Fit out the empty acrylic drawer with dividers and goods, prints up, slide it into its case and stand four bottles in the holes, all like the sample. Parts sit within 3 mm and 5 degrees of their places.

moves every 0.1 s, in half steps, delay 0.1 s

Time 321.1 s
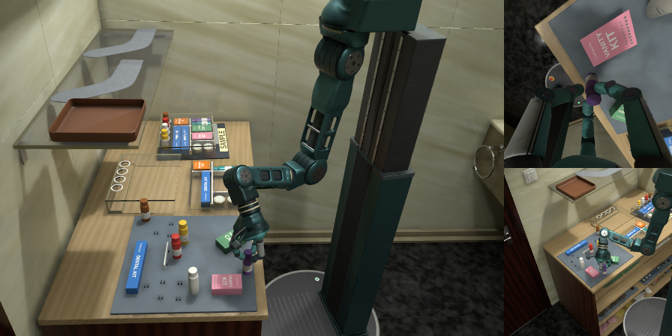C535 R506732472500600500443500582022t500485651i518510652m481511652e550688522

hold
R500488500
R500474504498500501500
R499450519487500514500
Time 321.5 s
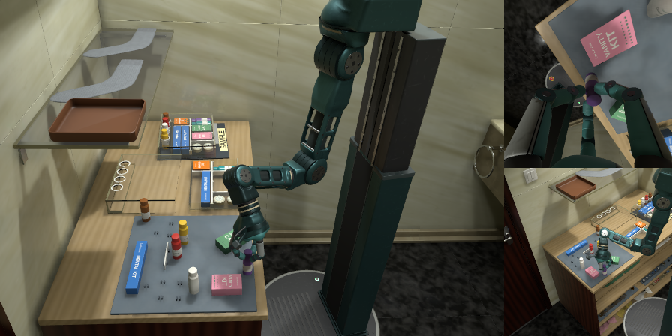C535 R506731472500600500443500582021t500486650i517510651m481511651e549688522

R497434540477502524500
R494436576480510525500
R488450610487522518500
R484470628493536513500
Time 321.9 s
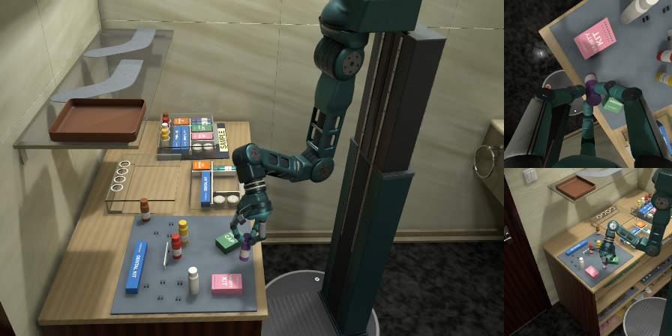C535 R505720480487598488445503583021t500486650i517510651m481511651e557689528

R481484631497548511500
R481496631499558507500
R481500631501564502500
R480500632502566495500
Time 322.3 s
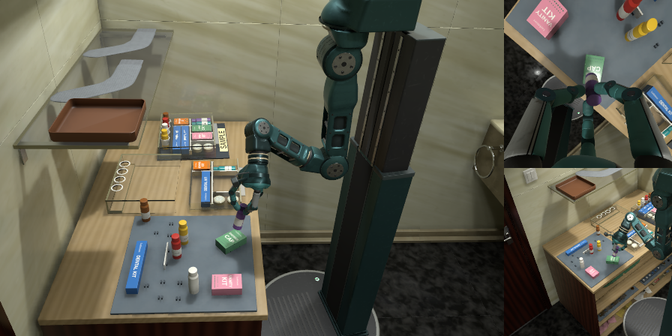C535 R501715507475596489474504596021t500486650i517510651m481511651e570689530

R479500635501570490500
R479502635499572489500
R478502633499574489500
R479500635497576486500
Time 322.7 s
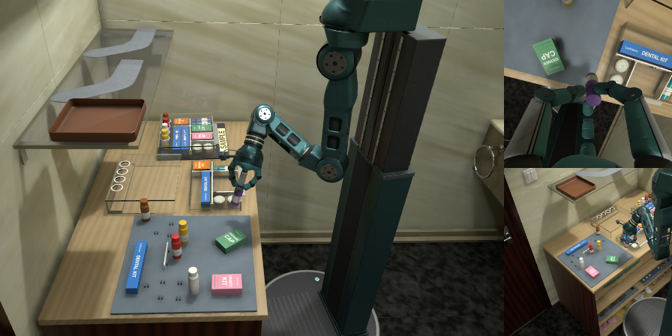C535 R497715534478598500522505597021t500486650i517510651m481511651e567689528

R477498636494576485500
R478500638493574483500
R476500639491572484500
R478500638493570488500
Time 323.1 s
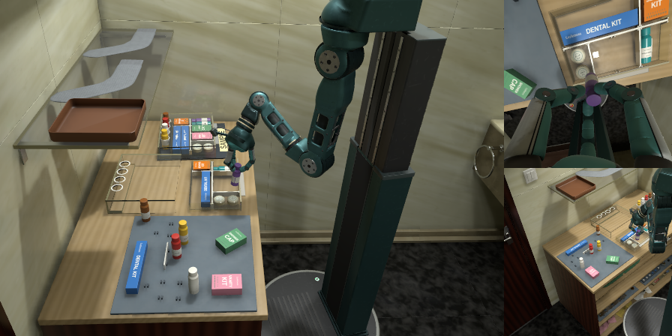C535 R493715562490599504569504572021t500486650i517510651m481511651e555689535

R477502636495566491500
R479504635496562493500
R480508632497556495500
R485514613499544498500
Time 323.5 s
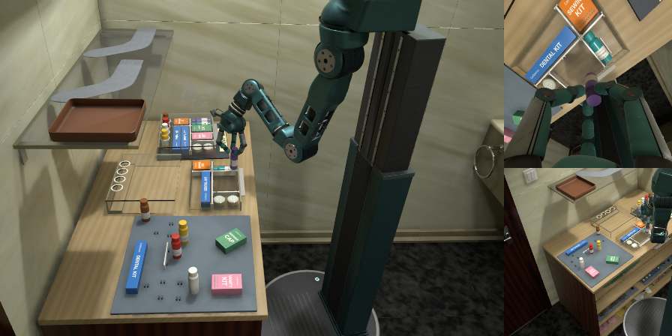C535 R488716590499600500594501533021t500486650i517510651m481511651e544685550

R487520587500532500500
R492522552502520499500
R495520524502510499500
R499512507
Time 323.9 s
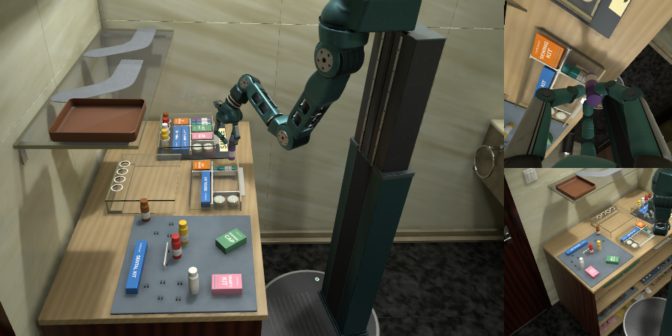C535 R485719609500600499600500509021t500486650i517510651m481511651e540681560

hold
R500502500
hold
R500500500
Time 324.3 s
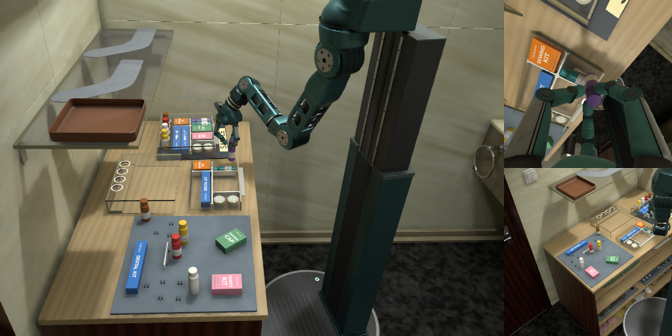C535 R485721610500600499600500507021t500486650i517510651m481511651e540681560

R500498500
Re499508503
Re497516504
R500498500e497522506
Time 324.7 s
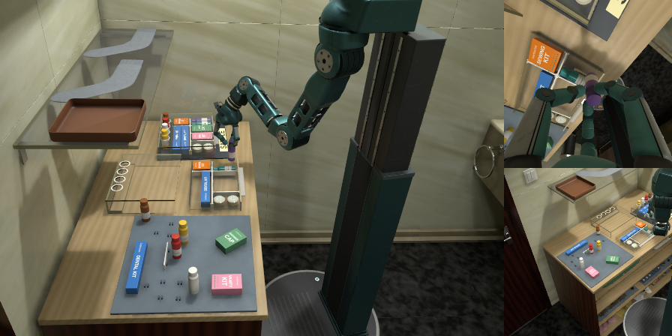C535 R485721610500600500600500507021t500486650i517510651m481511651e540681560

Re493526508
Re493530508
Re492532511
Re491534512
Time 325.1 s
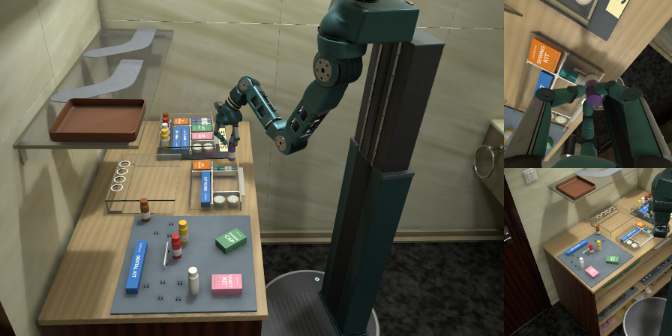C535 R485721610500600500600500507021t500486650i517510651m481511651e539687561

Re490534515
Re490532515
Re491528512
Re491526512
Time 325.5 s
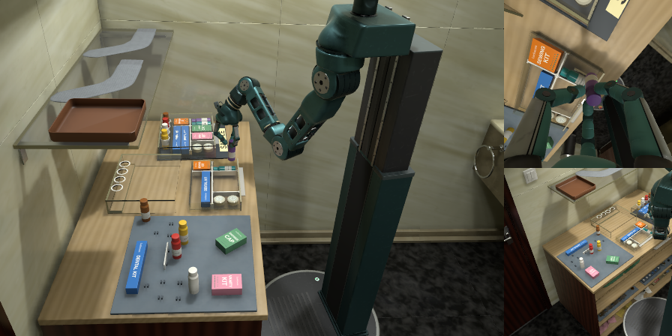C535 R485721610500600500600500507021t500486650i517510651m481511651e537694564

Re492522511
Re495516507
R498500501
hold
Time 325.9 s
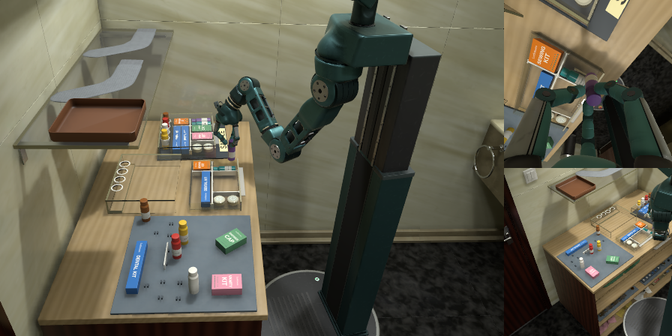C535 R485721610500600500600500508021t500486650i517510651m481511651e535698566

hold
hold
R500524500
R501544502501502502500
R501550502
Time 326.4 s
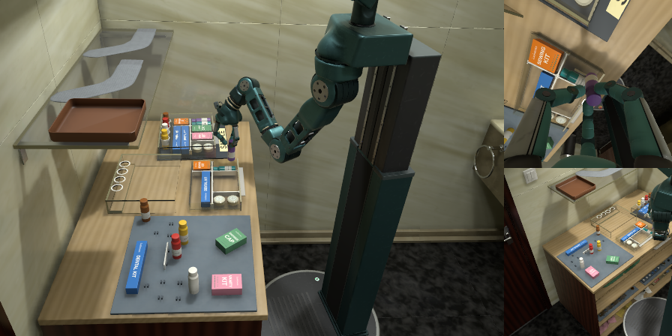C535 R485722610500600500600500508021t500486650i517510651m481511651e536699566

R500538500
R497528499
R490516499
R478506498
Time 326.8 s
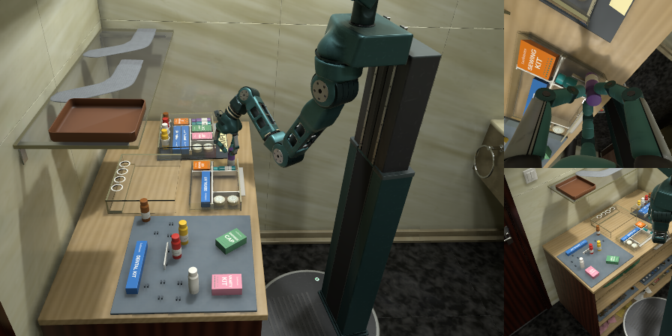C535 R485731610500600500600500507021t500486650i517510651m481511651e538701563

R471504498
R464506497
R461508496
R464516497
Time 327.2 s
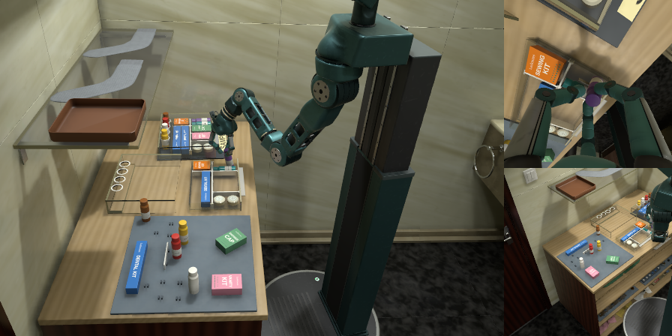C535 R480732610500600500600500507020t500486650i517510651m481511651e535700563

R467522498
R474528498
R480530497
R490528499
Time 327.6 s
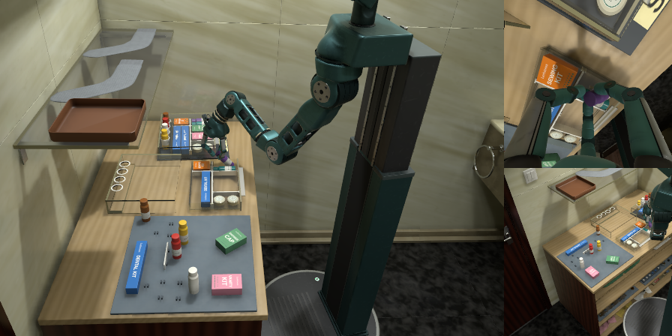C535 R473736609500600500600500507020t500486650i517510651m481511651e532698563

R495526498
R499516498
R500506500
hold
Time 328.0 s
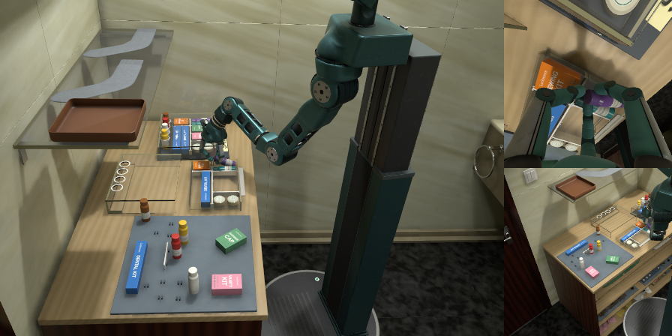C535 R471741609500600500600500507021t500486650i517510651m481511651e532699563

hold
hold
Rt500497501i497498499m504498499
Rt500491502i502501500m499500500
Rt500488503i505503501m496502501
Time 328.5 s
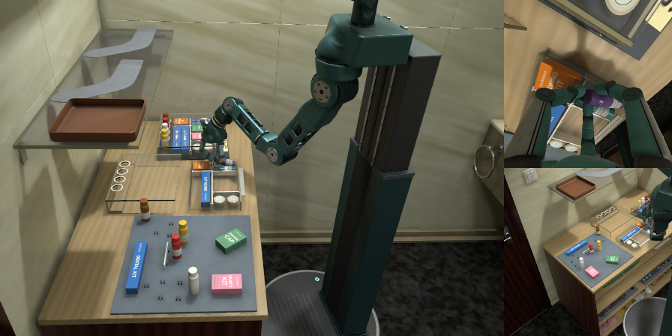C535 R471741609500600500600500507021t500486650i517510651m481511651e532699563

Ri505503501m496502501
Rt500495501i504503501
hold
Ri501500500
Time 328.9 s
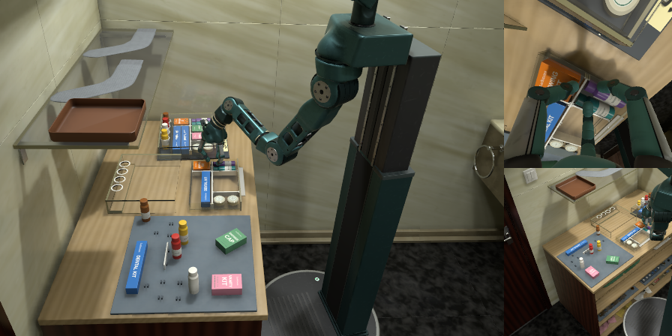C535 R471741609500600500600500507036t500474653i522513652m477513652e532699563

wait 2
R500490500
R497476495t500497500i502501500m498501500
R489462476t500492500i507504500m493504500
R481458449500498500500t500490500i509505500m491505500
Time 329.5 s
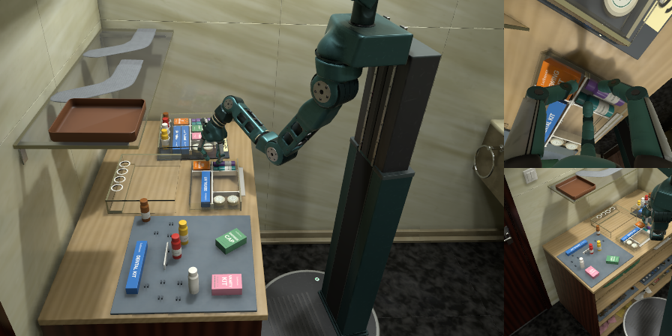C535 R471738609499600500600501507038t500473653i524514652m477514653e532699563

R468466417500494500500
R456478392500488500500
R450488381499482498500
R450496381499478498500
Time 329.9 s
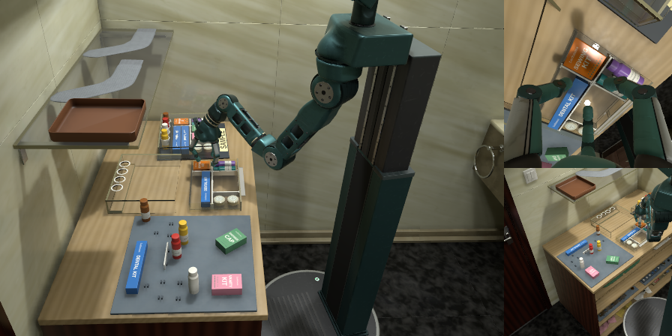C535 R465731593499600500599501511057t500463653i532518652m468518653e529700556

R451498383500474500500
R453500382500470500500
R452500380498468501500
R450500381498466501500
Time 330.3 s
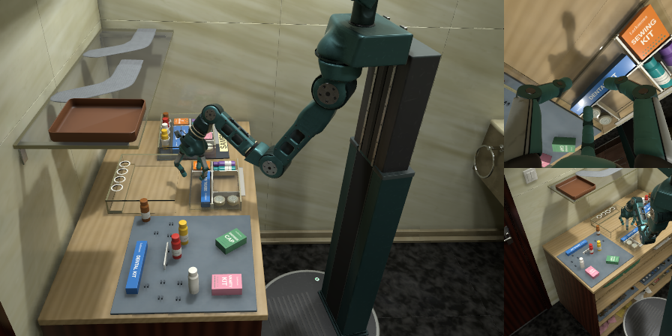C535 R455731568500600501596500529058t500463653i532519652m468519653e525701547

R450500381498466501500
R450500381498464501500
R451500383500464500500
R451498383500464500500
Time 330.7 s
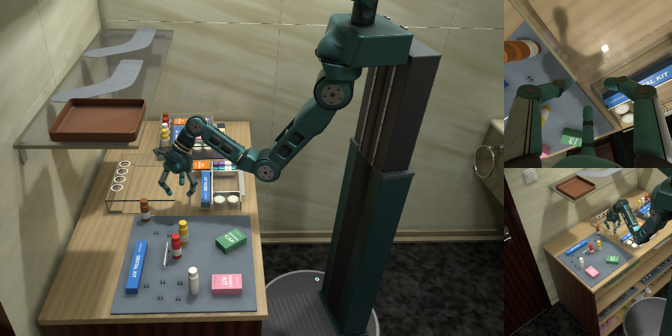C535 R445731543500600500585500552058t500463653i532519652m468519653e519699539

R453498382498466501500
R452500380498466501500
R450502381498468501500
R450502381498470501500
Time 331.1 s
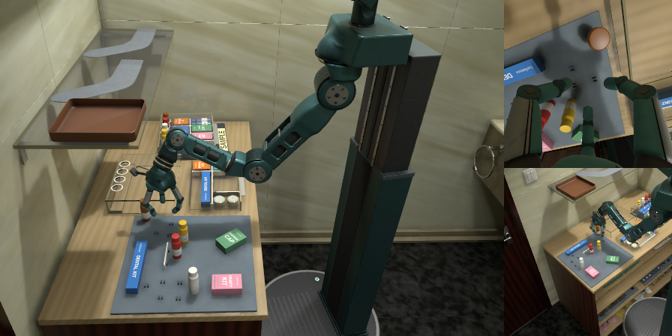C535 R435731518500600501569499572058t500463653i532519652m468519653e509693530

R451504383498472501500
R454506388498474501500
R462512407498480501500
R470516430498486501500
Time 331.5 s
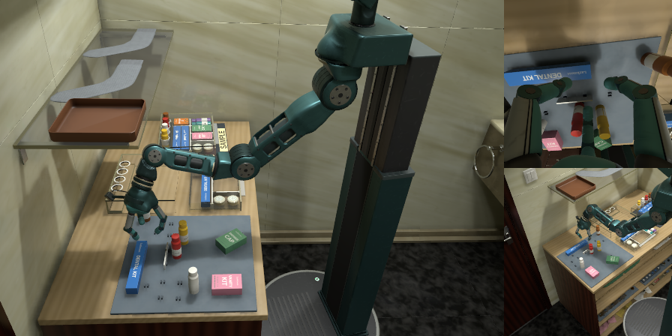C535 R425732493501600500553499585058t500463653i532519652m468519653e498682519

R480518456499492503500
R488514479499496503500
R496510493
hold
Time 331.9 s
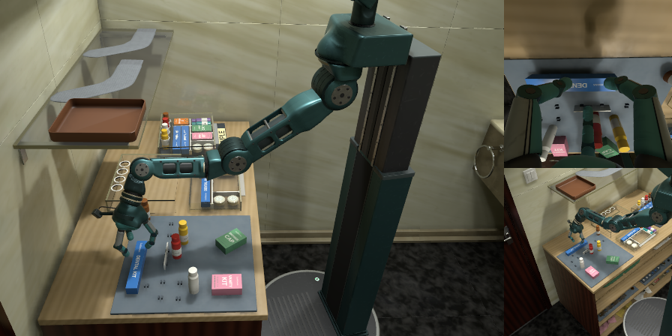C535 R420735482500600500546500589058t500463653i532519652m468519653e493674513

R500502500500500500500
hold
hold
R501516502
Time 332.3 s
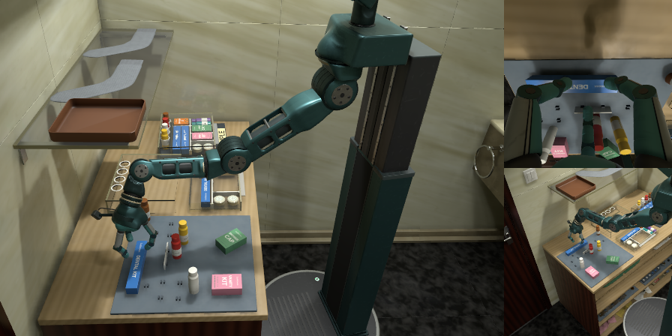C535 R420736482500600500546500589058t500463653i532519652m468519653e492673513

R503532501
R503540501
R500538500500498500500e493494499
R500532500
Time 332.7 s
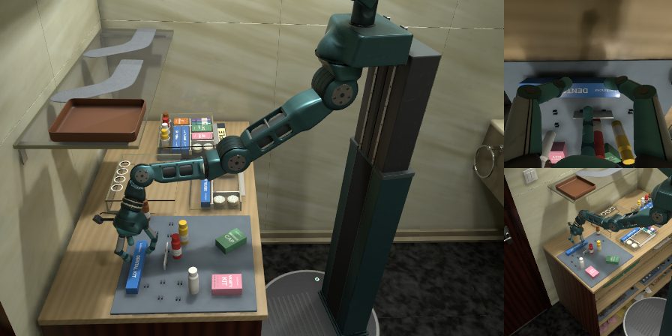C535 R420741482500600500546500589058t500463653i532519652m468519653e492673513

R500522500
hold
hold
hold
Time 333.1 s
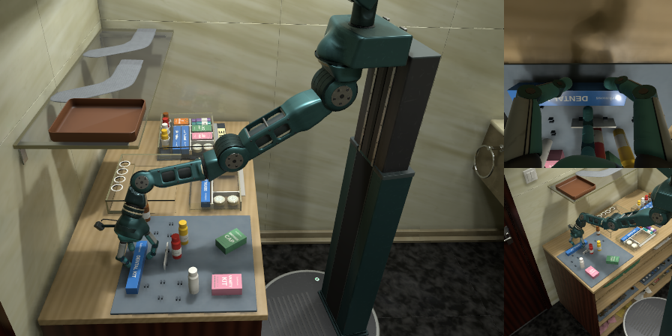C535 R420746482500600500546500589058t500463653i532519652m468519653e490671513

Rt500506500i495497500m505497500
Rt500512500i490495500m510494500
Rt500508500i493496500m507496500
Rt500504498i495497498m505497498
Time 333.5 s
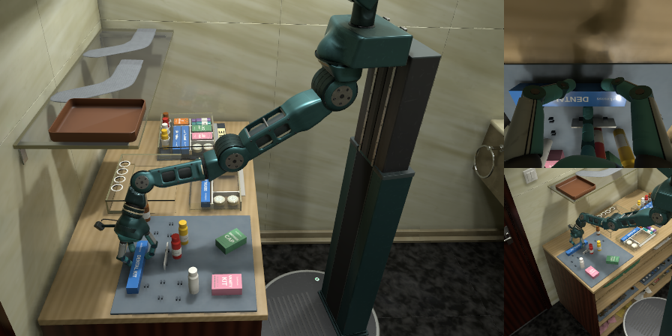C535 R420746482500600500546500589045t500470653i527515653m473516653e490671513

Rt500504498i495497498m507496497
Rt500504498i495497498
hold
R500500500
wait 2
R500488500
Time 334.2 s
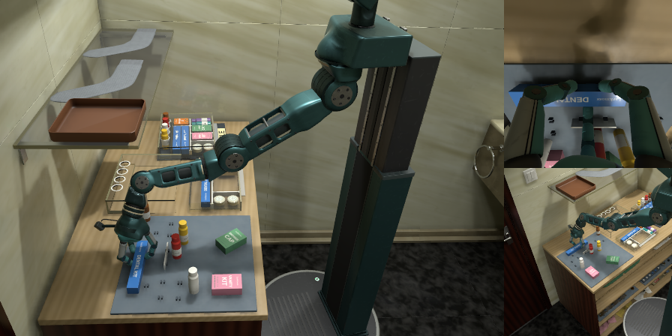C535 R421746482500600500546500589042t500472652i524514652m473515652e490671513

R500472500
R500448500
R503424505
R513406523
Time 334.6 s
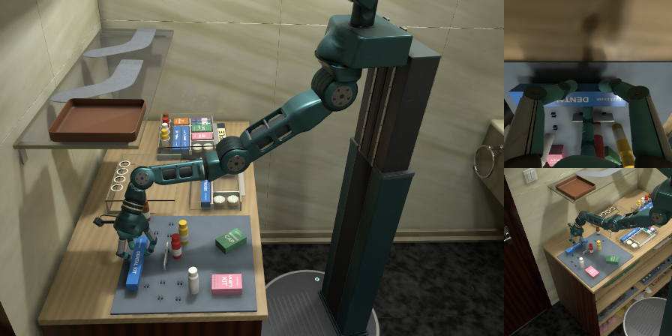C535 R420740482500600500546500589042t500472652i524514652m473515652e492674513

R524404548
R540434581
R552474611
R560498625
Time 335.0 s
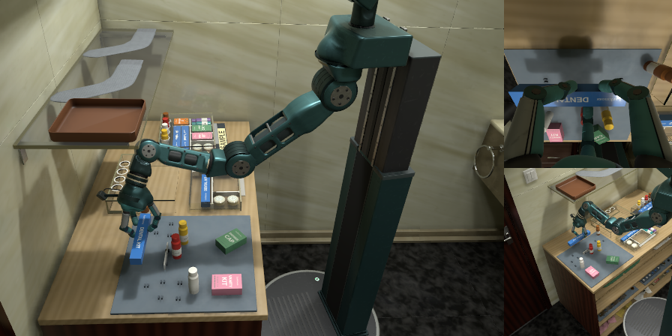C535 R425723491499600500546500589042t500472652i524514652m473515652e497681519

R561504622
R553512603
R540522581
R522526547
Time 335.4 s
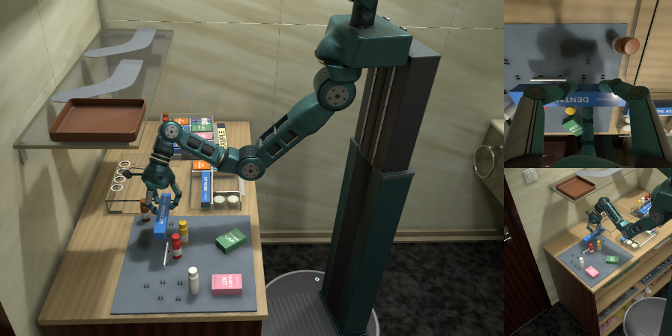C535 R437723516499600500546501589042t500472652i524514652m473515652e506691531

R508526518
R501516502
R500506500
hold
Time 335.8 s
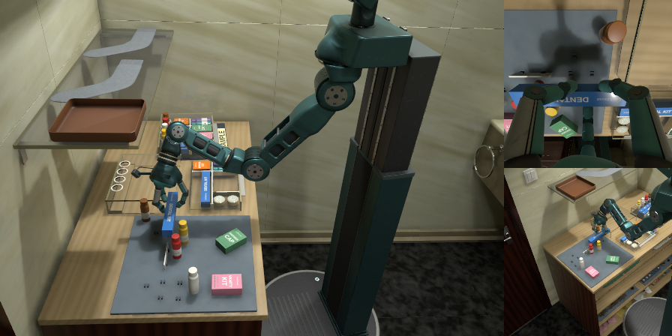C535 R440728522500600500546500589042t500472652i524514652m473515652e509694534

hold
R500500500
R500502500e503494501
Re504488500
Re507482501
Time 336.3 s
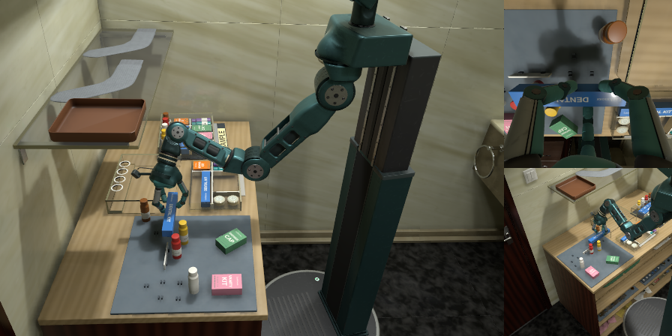C535 R440728522500600500545500589042t500472652i524514652m473515652e509694533

Re507476501
Re509472500
R500502500e509468500
Re509466500
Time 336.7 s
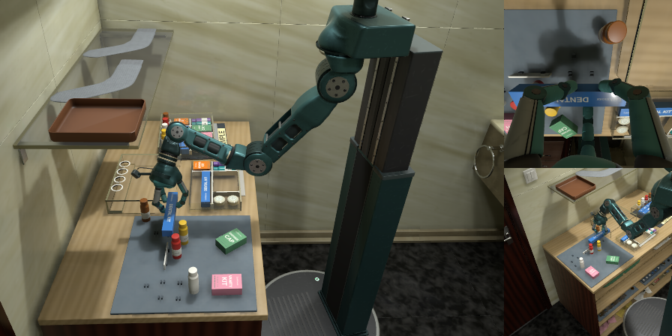C535 R440728522500600500546500589042t500472652i524514652m473515652e511689533

Re509464500
Re507464501
Re507466501
Re504468500
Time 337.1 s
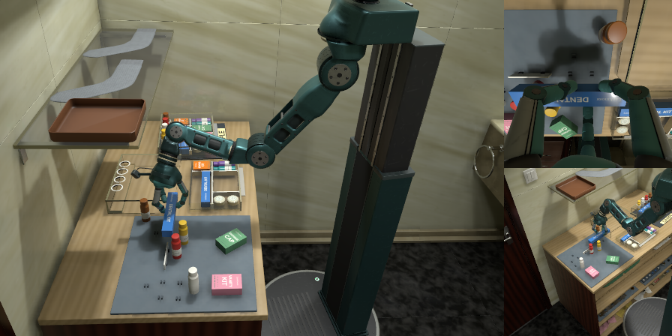C535 R440728522500600500546500589042t500472652i524514652m473515652e513681533

R500498500e504472500
Re503478501
hold
Re500492500
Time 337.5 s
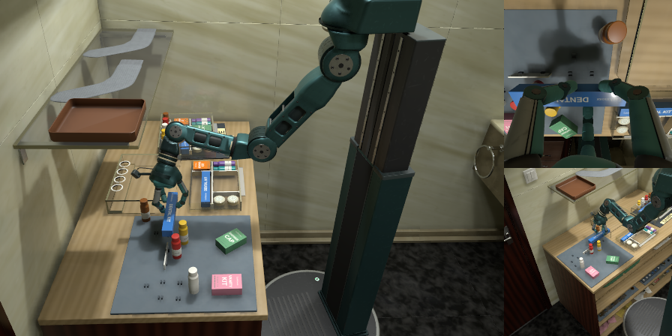C535 R440728522500600500546500589042t500472652i524514652m473515652e513675533

hold
hold
hold
R500496500
R500480500498492505500
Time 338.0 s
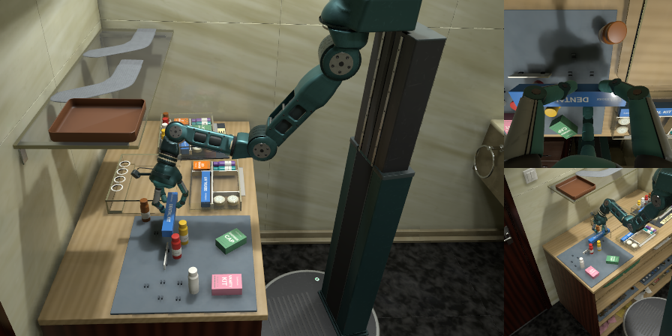C535 R440728522500600500546500589042t500472652i524514652m473515652e514674533

R499460503500478512500
R495430512503458519500
R488410520506440524500
R479416532511432533500
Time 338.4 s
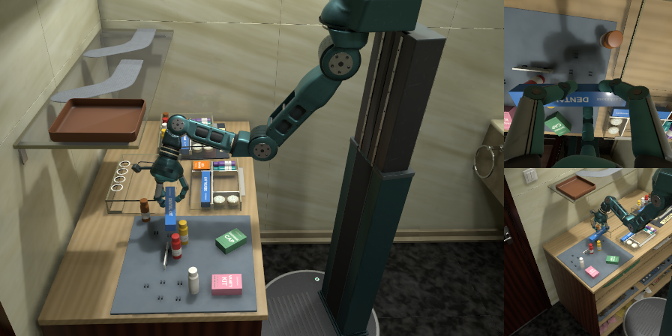C535 R439720523492600500531502595042t500472652i524514652m473515652e514675534

R471436543515434540500
R465464552522438543500
R460482559529440541500
R460494563537440534500
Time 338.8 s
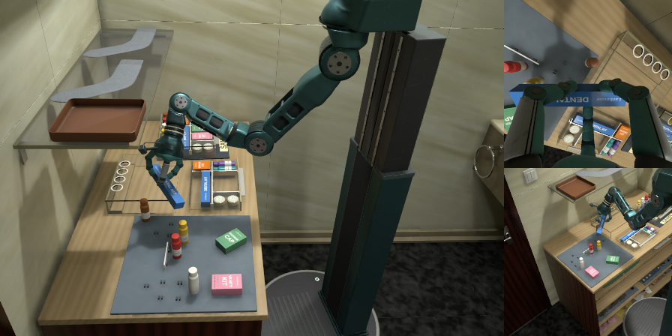C535 R433706531465593501484493599042t500472652i524514652m473515652e512673538

R462498564544440530500
R470502565550442529500
R480502564552446528500
R499500564558450523500
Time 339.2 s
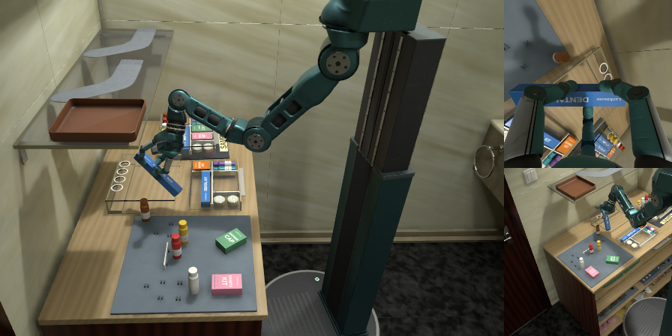C535 R424705545442581507451458577042t500472652i524514652m473515652e511672541

R519500563562452516500
R542500550564452508500
R559500536564454501500
R573500521565452494500
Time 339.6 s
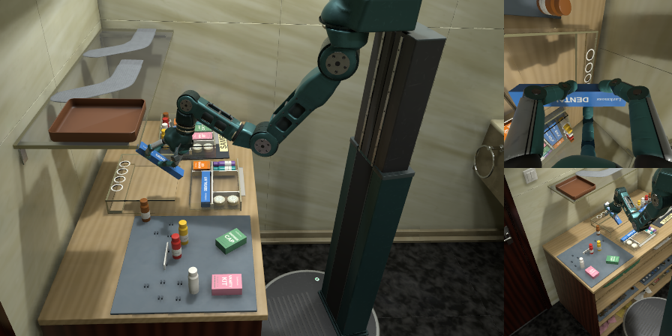C535 R427705558428568515438428531042t500472652i524514652m473515652e518676541

R579500511563452486500
R580502504558452477500
R578508500552452469500
R568524499545452461500
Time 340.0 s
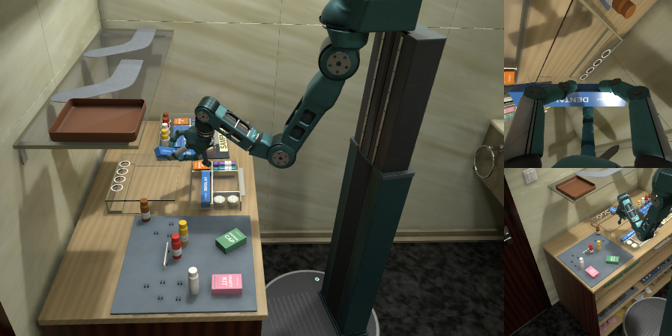C535 R443705562428566519431432475042t500472652i524514652m473515652e531683536

R558542498538452454500
R540556498527452446500
R525562500514454439500
R513560502504456434500
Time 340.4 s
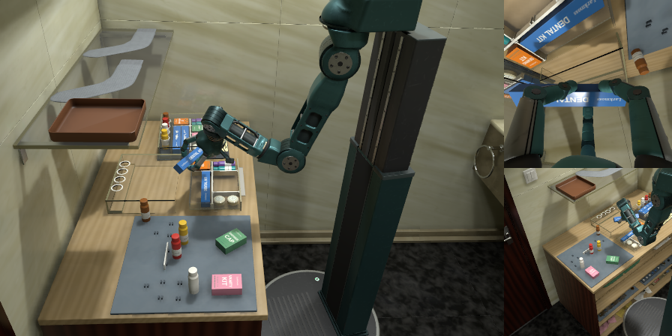C535 R456714561445582516431467435042t500472652i524514652m473515652e536685533

R505560502497460433500
R503560501493462442500
R501560502493466454500
R500548500494476469500
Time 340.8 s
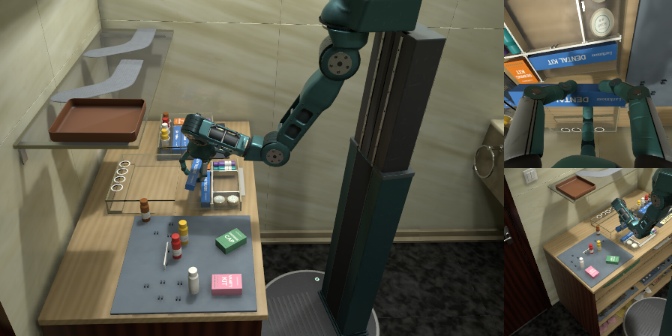C535 R459727561484599505446495416042t500472652i524514652m473515652e523680535

R500530500495486482500
R500514500
R500504500499498498500
hold
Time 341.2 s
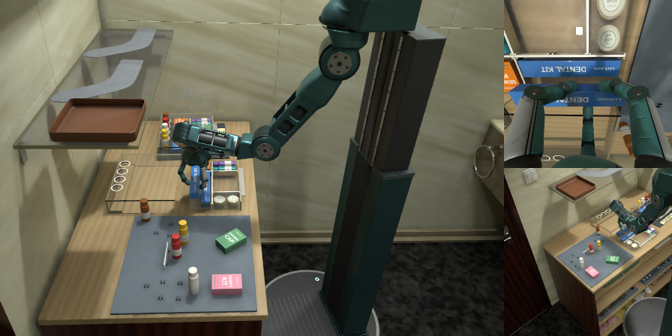C535 R459734562500600500456500410042t500472652i524514652m473515652e517676536

hold
R501504506
R502508512
R503512510
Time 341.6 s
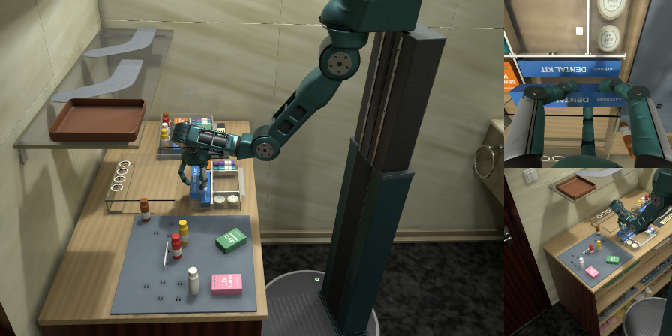C535 R459735562500600500457500410042t500472652i524514652m473515652e517676537

R502516503
R500520500
R500520500
R500516500
